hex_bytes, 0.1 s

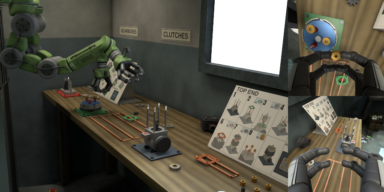R -33 278 1491, 60 59 -54, -66 0 -75, 28, tips 18 -22 131, 18 22 131, -18 21 130, -18 -22 130. L -240 429 1871, 1 100 0, 78 -1 62, 16, tips 19 15 130, 18 -17 130, -18 -6 130, -18 5 130. Base. Camera 548, 0 23 97, 100 -1 0

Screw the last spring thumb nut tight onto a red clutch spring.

800800800800800800C7480080080080080080080080080080080080080C71D8127FF7F482BFD7800800800800800800800800800800800800800800800
